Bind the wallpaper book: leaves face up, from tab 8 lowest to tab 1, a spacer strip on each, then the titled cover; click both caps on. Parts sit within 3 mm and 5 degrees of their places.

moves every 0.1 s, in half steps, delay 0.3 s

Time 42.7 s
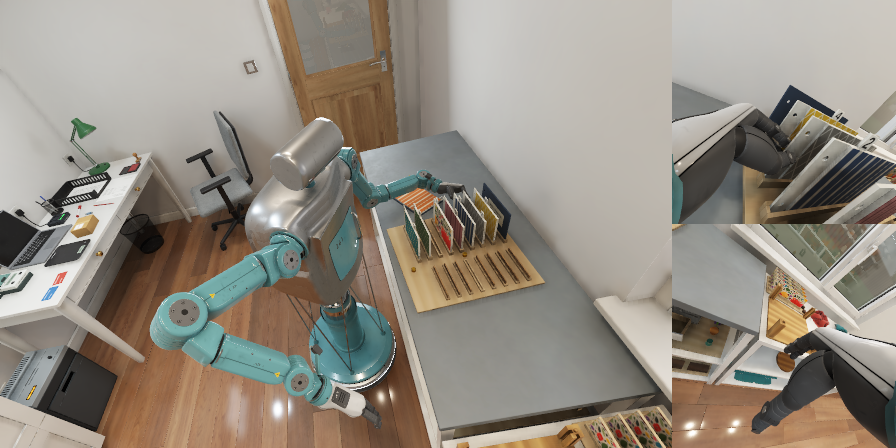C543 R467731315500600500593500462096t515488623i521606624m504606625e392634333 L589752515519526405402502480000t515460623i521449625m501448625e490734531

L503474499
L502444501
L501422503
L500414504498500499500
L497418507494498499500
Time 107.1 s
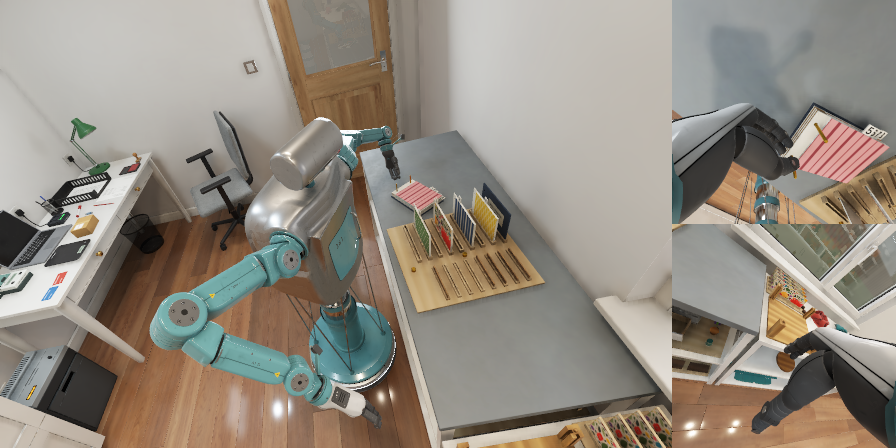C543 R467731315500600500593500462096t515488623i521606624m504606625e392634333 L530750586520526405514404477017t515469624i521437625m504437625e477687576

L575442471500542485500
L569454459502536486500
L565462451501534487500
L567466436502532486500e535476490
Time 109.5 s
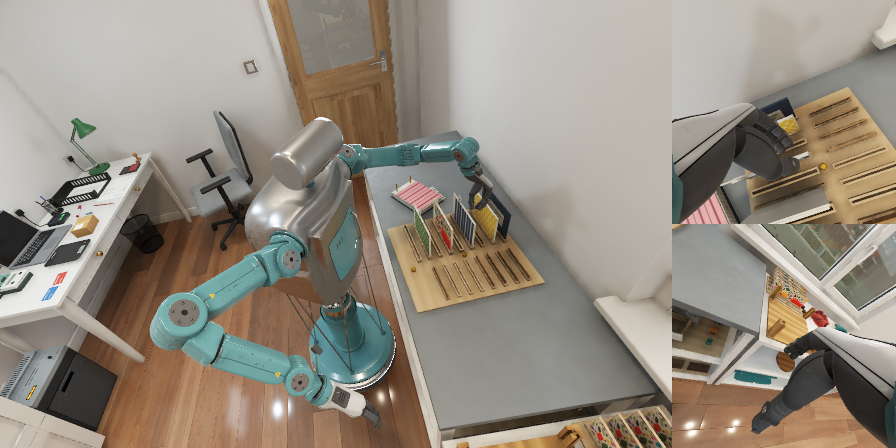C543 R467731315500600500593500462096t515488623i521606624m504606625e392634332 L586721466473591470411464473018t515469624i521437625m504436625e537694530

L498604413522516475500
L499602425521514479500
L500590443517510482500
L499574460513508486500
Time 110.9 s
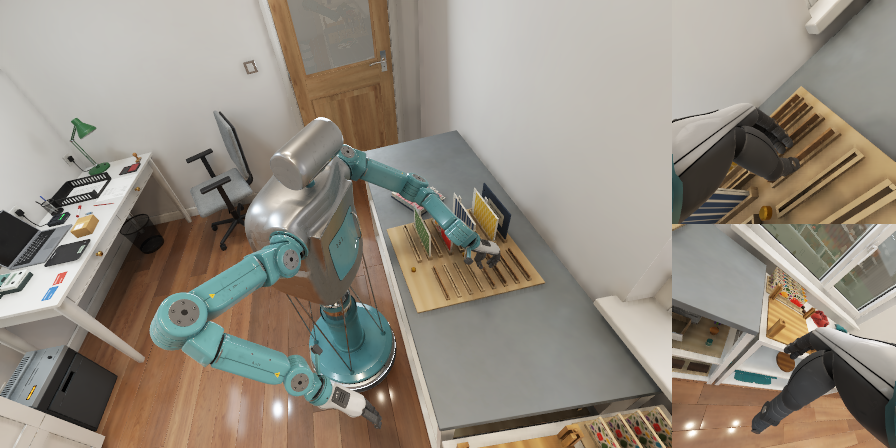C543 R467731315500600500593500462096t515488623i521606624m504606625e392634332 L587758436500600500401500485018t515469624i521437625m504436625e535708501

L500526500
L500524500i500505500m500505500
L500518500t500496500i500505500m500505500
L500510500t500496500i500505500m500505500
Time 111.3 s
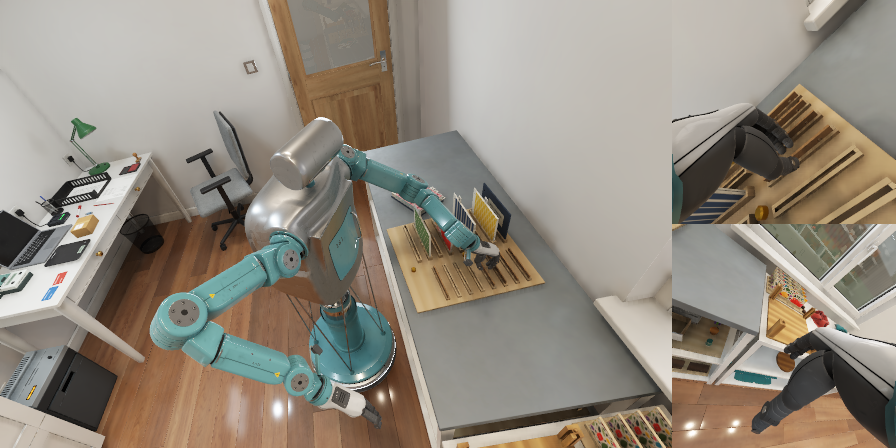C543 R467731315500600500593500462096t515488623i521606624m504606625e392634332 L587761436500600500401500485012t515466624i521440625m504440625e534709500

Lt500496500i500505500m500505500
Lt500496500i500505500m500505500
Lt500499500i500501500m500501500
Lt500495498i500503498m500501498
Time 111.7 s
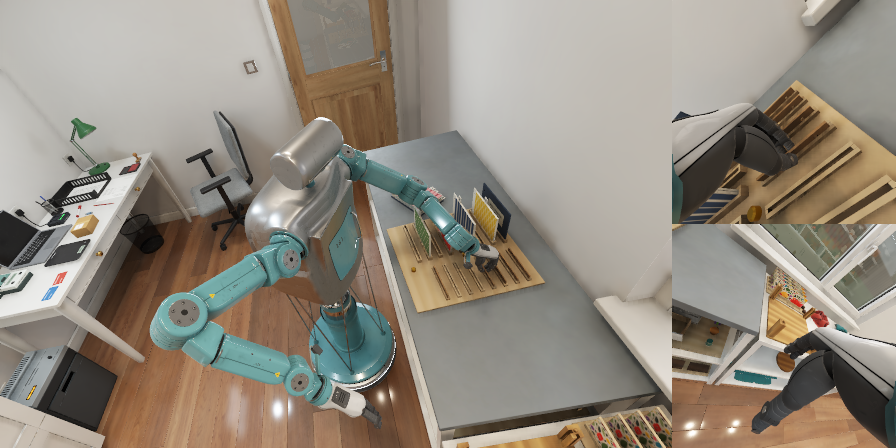C543 R467731315500600500593500462096t515488623i521606624m504606625e392634332 L587764436500600500401500485003t515462624i521445626m504445626e534710500

L500502500t501492497i499504498m500502498
hold
Li499506498m500504499
L500494500
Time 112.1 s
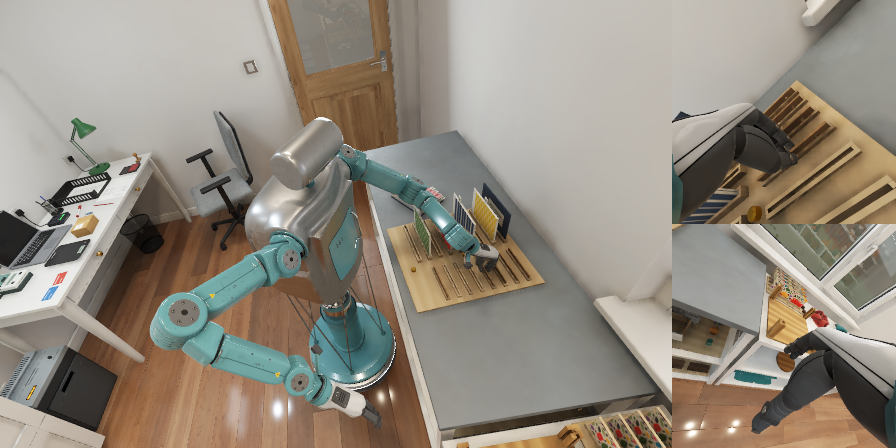C543 R467731315500600500593500462096t515488623i521606624m504606625e392634332 L587764436500600500401500485001t515461624i521446625m504445625e534710500

L500482500
L499462502497498501500t500493498
L498442504492496503500
L496424509482494505500e515478534
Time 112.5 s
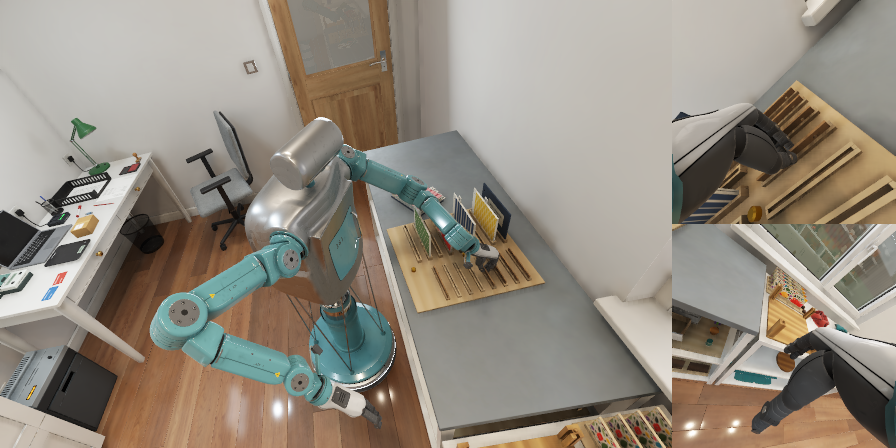C543 R467731315500600500593500462096t515488623i521606624m504606625e392634332 L587762436500600500401500485000t515461624i521446625m504446626e534709500

L493410515472490509500
L489398524464486512500
L485388533456482515500
L480388544450478517500
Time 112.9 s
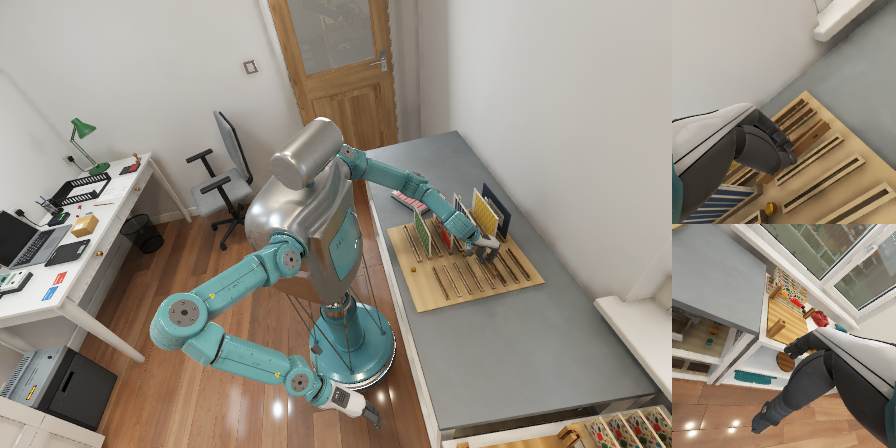C543 R467731315500600500593500462096t515488623i521606624m504606625e392634332 L586747437497599488402495481000t515461624i521446625m504446625e536706507

L478398554448478518500e486492584
L473416567447478520500
L469436582447476520500
L465458596450476519500
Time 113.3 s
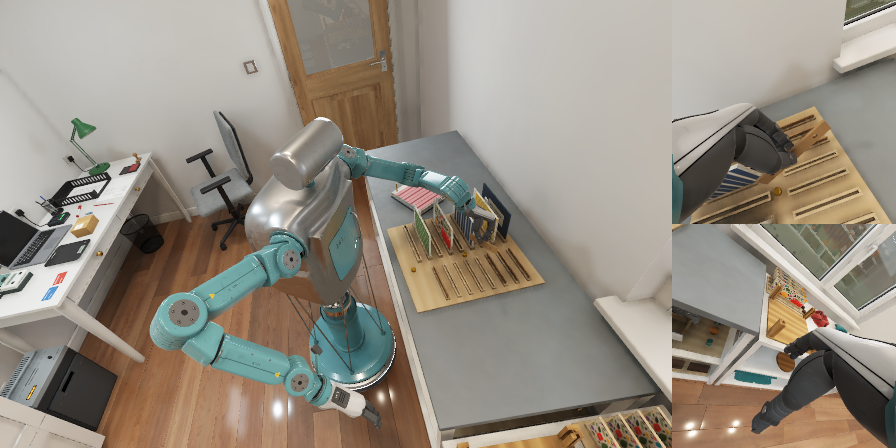C543 R467731315500600500593500462096t515488623i521606624m504606625e392634332 L582724444491588454407476472000t515461624i521446625m504446625e535704522

L461476603454476518500
L462488601461478517500
L464498593469482514500
L467504586474484512500e402494574
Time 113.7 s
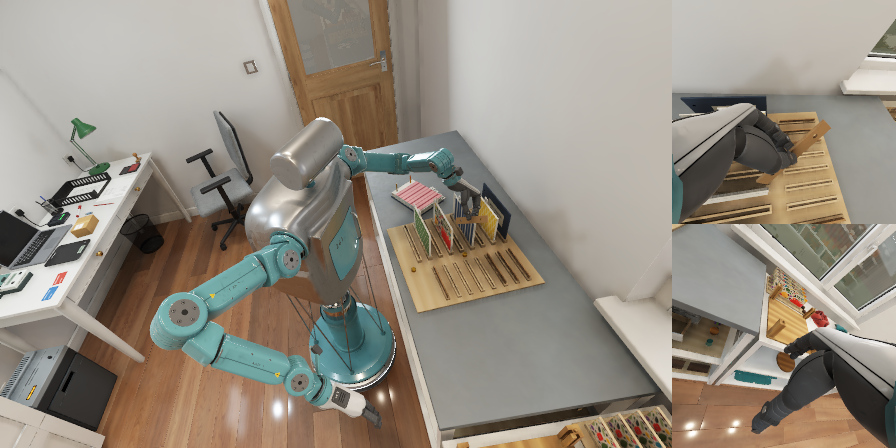C543 R467731315500600500593500462096t515488623i521606624m504606625e392634333 L575713462492565424417454470000t515461624i521446625m504446625e522704546

L465508585477486511500e398520543
L463512595478484514500e388542523
L456516610478480514500e378550507
L451518621479478517500e375548495
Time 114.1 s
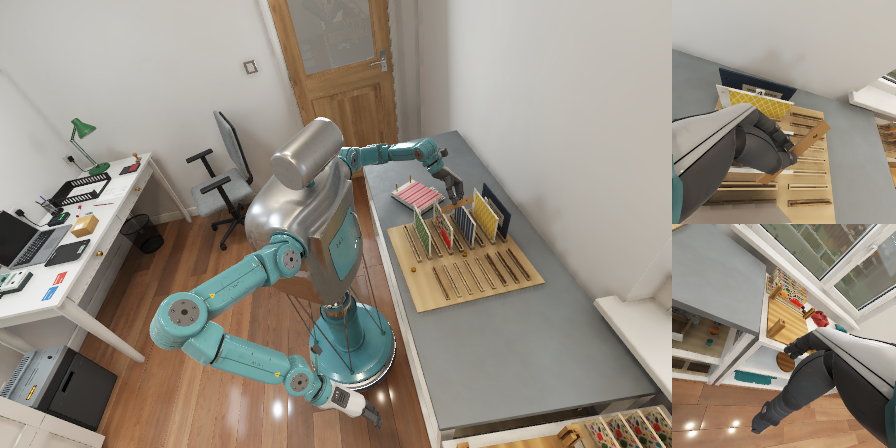C543 R467731315500600500593500462096t515488623i521606624m504606625e392634332 L568712481497547412425441471000t515461624i521446625m504446625e501703562

L448520628481478518500
L445520629483480518500
L443518628482480520500
L443518628484478521500
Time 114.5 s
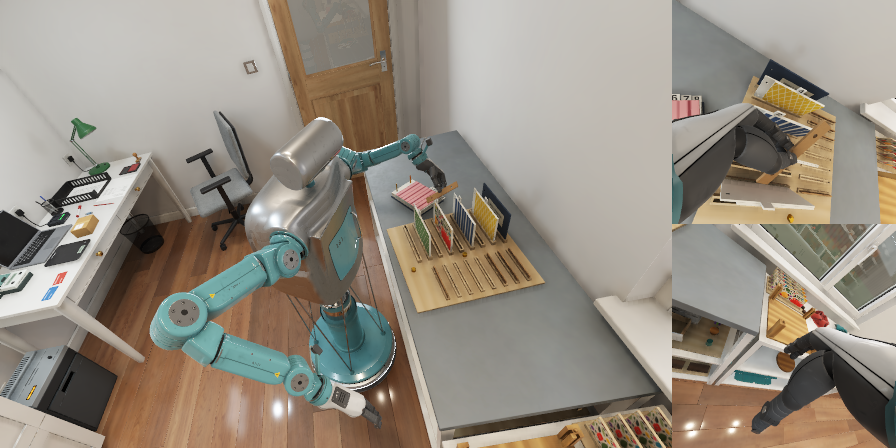C543 R467731315500600500593500462096t515488623i521606624m504606625e392634332 L558715505507533406437429470000t515461624i521446625m504446625e475713562

L443518628485476522500
L444520626486476525500
L445528624486474526500
L448540622484472530500
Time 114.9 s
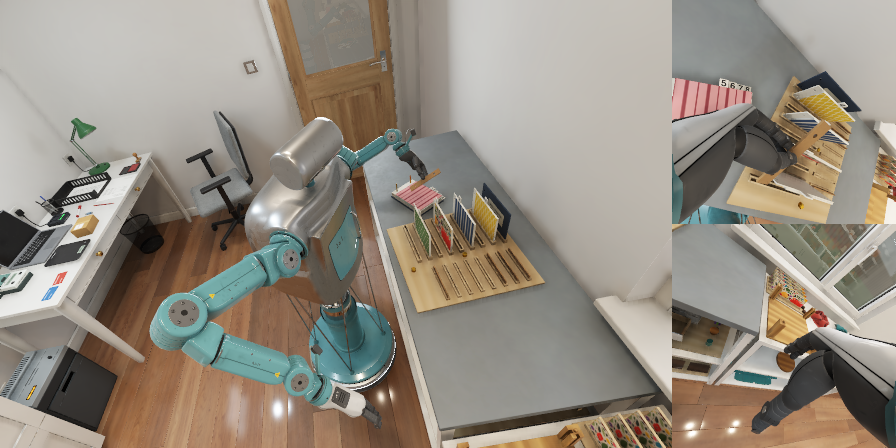C543 R467731315500600500593500462096t515488623i521606624m504606625e392634332 L547718532519524405453417470000t515461624i521446625m504446625e458713560

L454554615481468531500
L463564604481468531500
L471572588484470530500
L480574568486472526500
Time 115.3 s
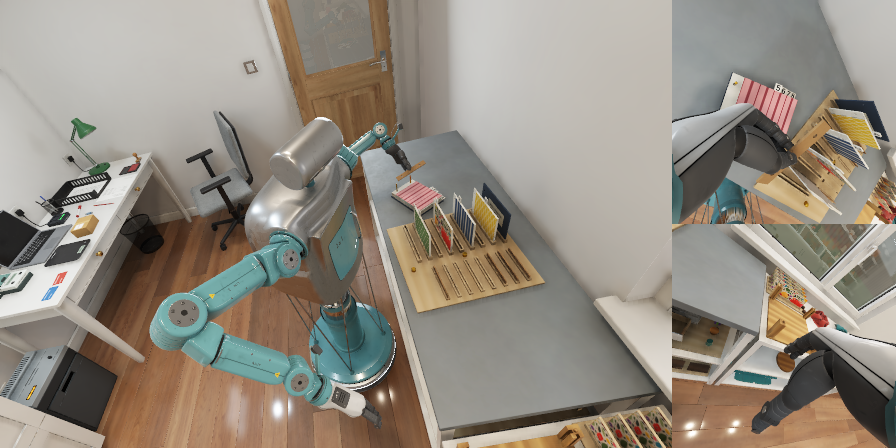C543 R467731315500600500593500462096t515488623i521606624m504606625e392634332 L537724557534518408476407473000t515461624i521446625m504446625e451710561

L485572552487476523500
L491564540491480520500
L494554528493484515500
L497542516496490509500
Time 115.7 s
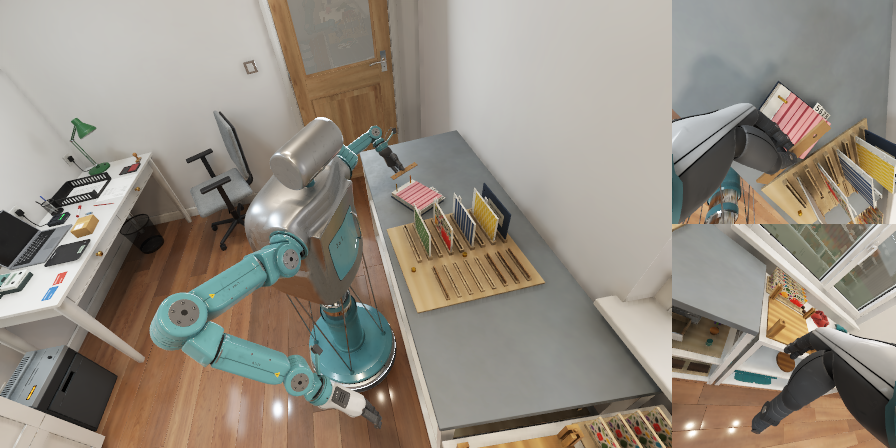C543 R467731315500600500593500462096t515488623i521606624m504606625e392634332 L532738573549515414498402482000t515461624i521446625m504446625e452709562

L498530508497494505500
L500518504
hold
L500502500
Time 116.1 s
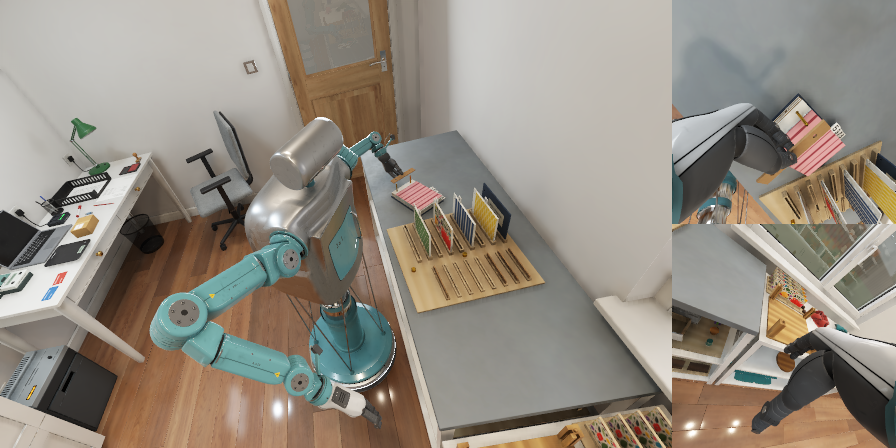C543 R467731315500600500593500462096t515488623i521606624m504606625e392634332 L532748578555516418507401486000t515461624i521446625m504446625e455709562

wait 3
L500502500
L501506498501502498500
L501508498
L501510498
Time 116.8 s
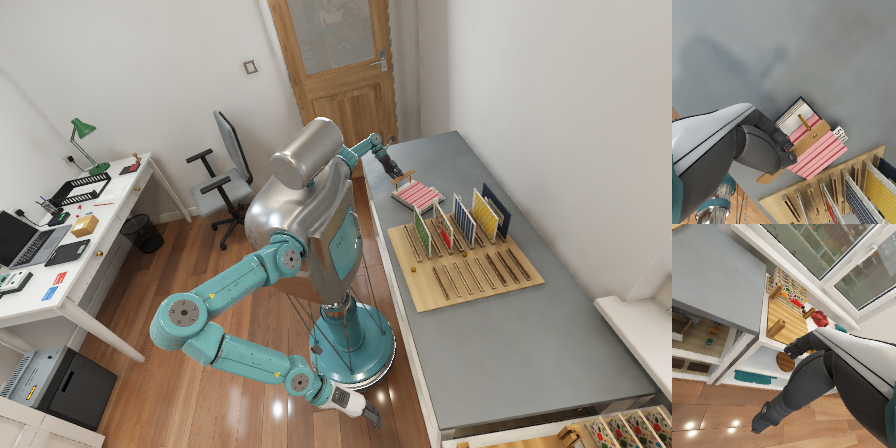C543 R467731315500600500593500462096t515488623i521606624m504606625e392634332 L532749578555516418508401486000t515461624i521446625m504446625e455710562

L500512500
L500512500
L500510500
L500510500
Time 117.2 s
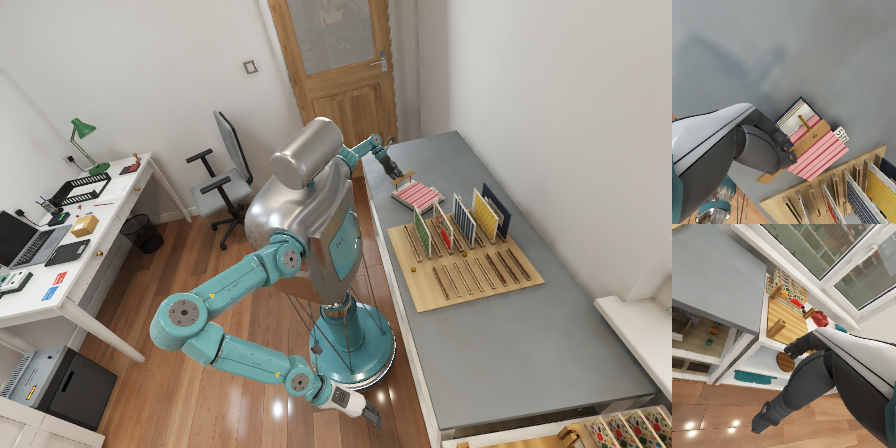C543 R467731315500600500593500462096t515488623i521606624m504606625e392634332 L532750577554516418507401485000t515461624i521446625m504446625e456710562

L500510500
L500510500
hold
L500502500503500499500
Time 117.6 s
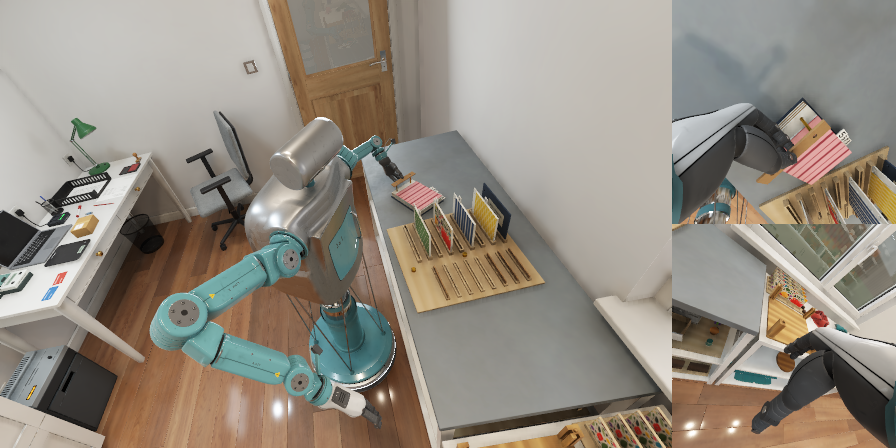C543 R467731315500600500593500462096t515488623i521606624m504606625e392634332 L532753578554516418507401485000t515461624i521446625m504446625e456711561

hold
L500500500500500500500
hold
hold
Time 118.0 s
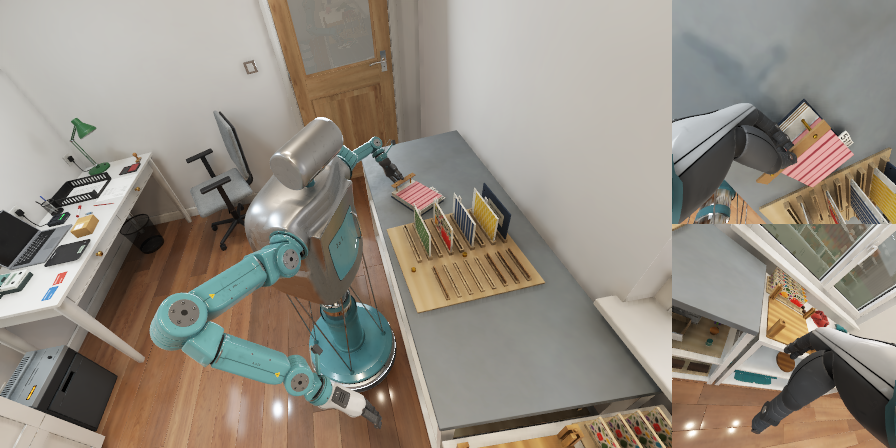C543 R467731315500600500593500462096t515488623i521606624m504606625e392634332 L532754578554517418506401484000t515461624i521446625m504446625e456711561

hold
L500506500502500501500t500497499i500502499m500502499
L500510500504500502500t501500500i500501500m500501500
L500512500512500508500t500501500i500499500m500499500
L501510498522500515500t500502500i500498500m500498500
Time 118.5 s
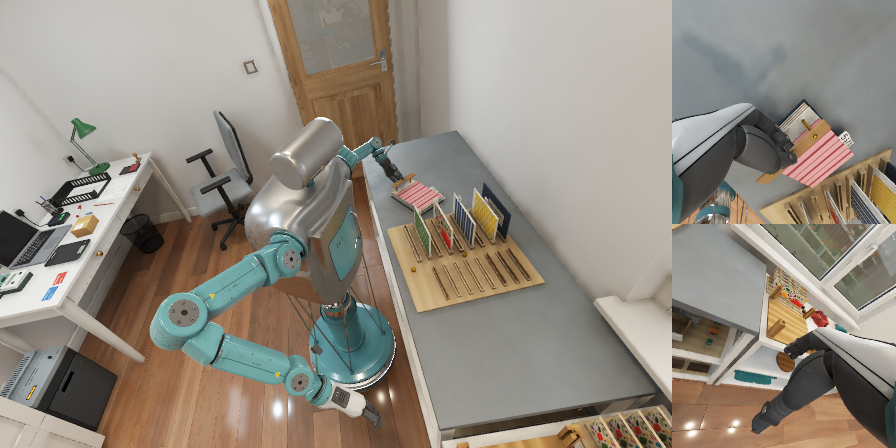C543 R467731315500600500593500462096t515488623i521606624m504606625e392634332 L532754578554517418507401485000t515461624i521446625m504446625e456711561

L501510498527500519500t500502500i500498500m500497500
L500508500525500518500t500503500i500497500m500496500
L497504505516500509500t500503500i500496500m500495500
L492500512
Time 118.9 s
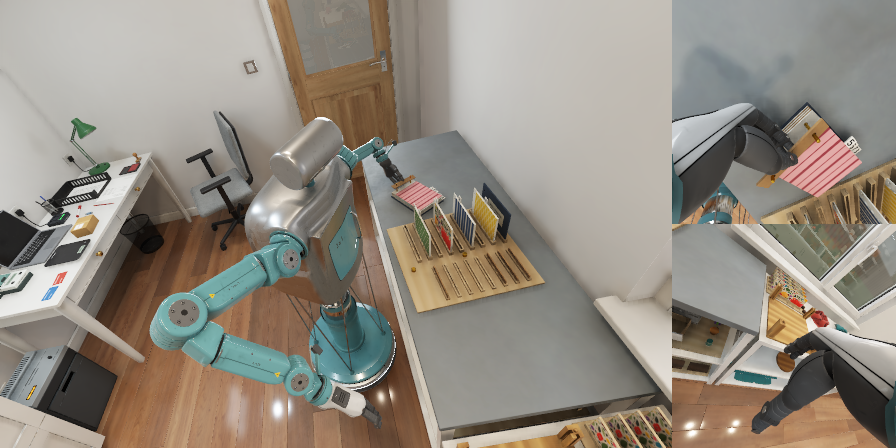C543 R467731315500600500593500462096t515488623i521606624m504606625e392634332 L532757577553529420514404474004t515463624i521444625m504445625e454710562

L485498522
L480492528t500501500
L479482532
L479474530
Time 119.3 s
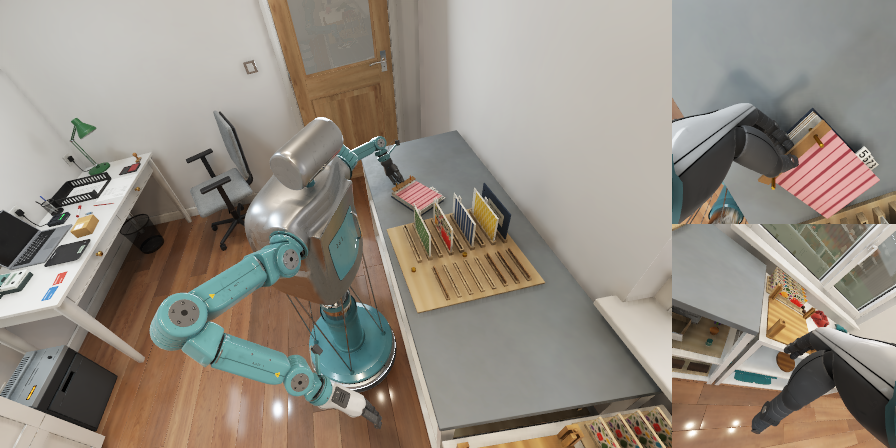C543 R467731315500600500593500462096t515488623i521606624m504606625e392634332 L531758579551540423519408465011t515466624i521440625m504440625e453708563

L487480518
hold
hold
hold
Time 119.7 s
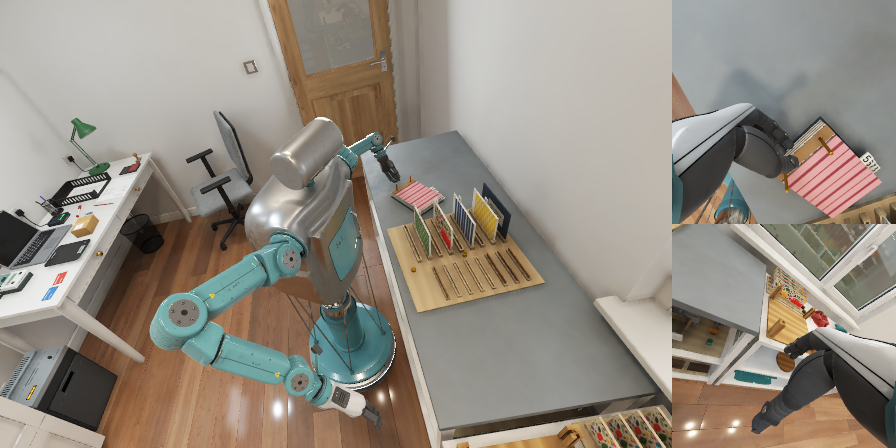C543 R467731315500600500593500462096t515488623i521606624m504606625e392634332 L526754586551540423519408465012t515466624i521440625m504439626e453705564

hold
L508494497503502499500t500503500i500497500m500497500
L516486494506506496500
L532474488510510492500
L547464480517516486500
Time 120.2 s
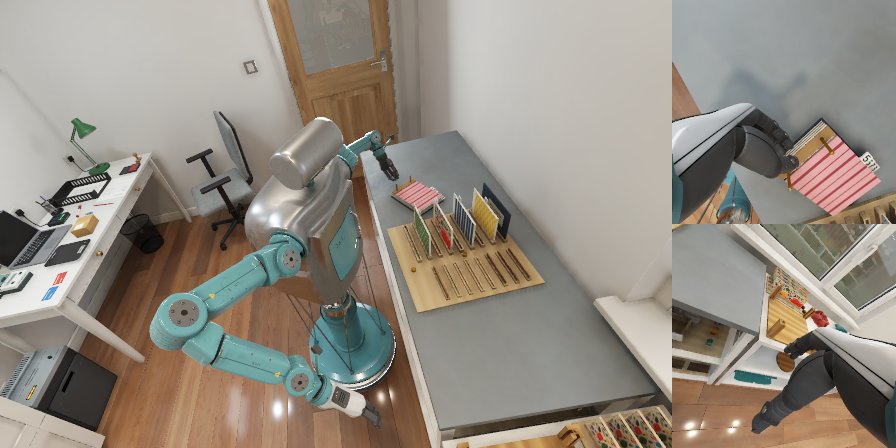C543 R467731315500600500593500462096t515488623i521606624m504606625e392634332 L527753586550540423519408465013t515467624i521439625m504439626e453705564

L567452469524522480500
L584448457529528476500
L596452445530532472500
L602462437532534469500
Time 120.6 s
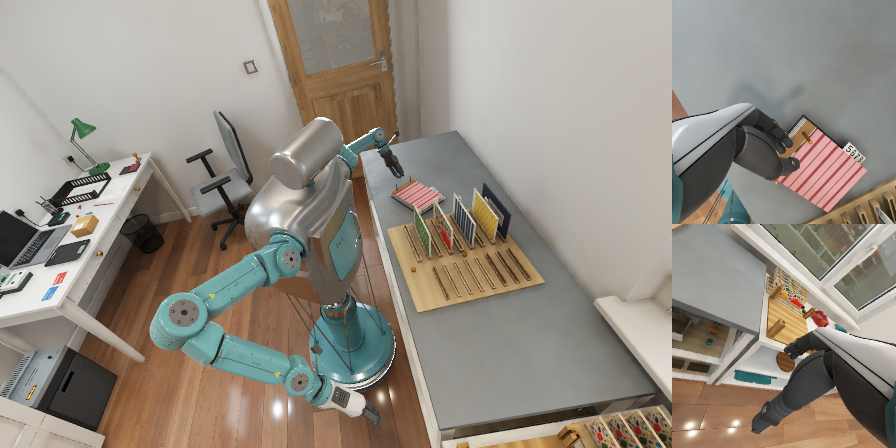C543 R467731315500600500593500462096t515488623i521606624m504606625e392634332 L536746581546545423506412452018t515469624i521437626m504437626e455705565

L605476430530534463500
L601490425527534460500
L595502423522534457500
L589510422518534456500e539528483
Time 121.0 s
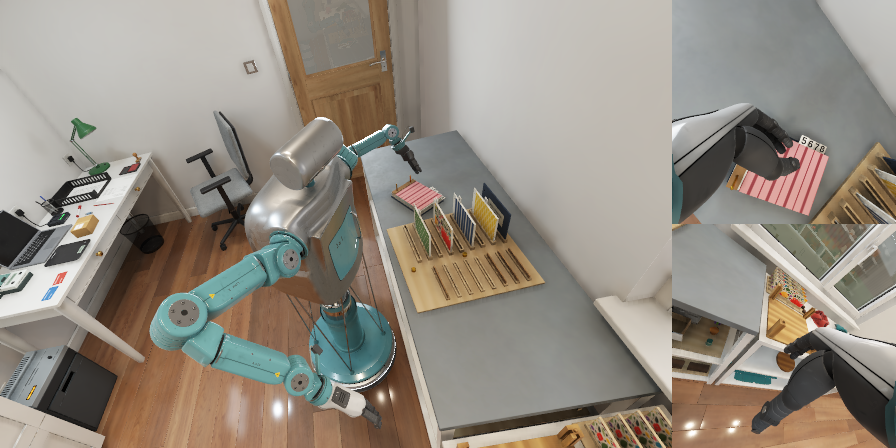C543 R467731315500600500593500462096t515488623i521606624m504606625e392634332 L557738569538553424474428436018t515469624i521437626m504437626e463706566

L582518423513534453500
L572522425508534453500
L561524434503532455500
L554524441497530459500
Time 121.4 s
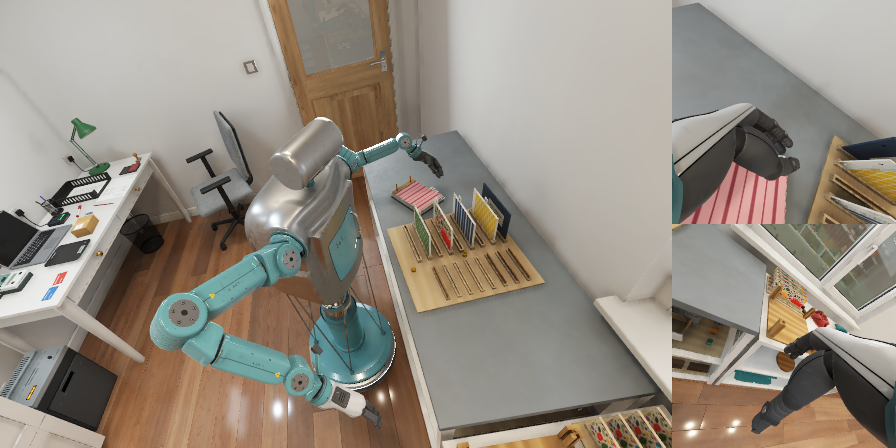C543 R467731315500600500593500462096t515488623i521606624m504606625e392634332 L576740552535553422438451439018t515469624i521437626m504437626e472712563

L546524448493528462500
L541522455492526465500
L537522458493526468500
L537522458493524468500
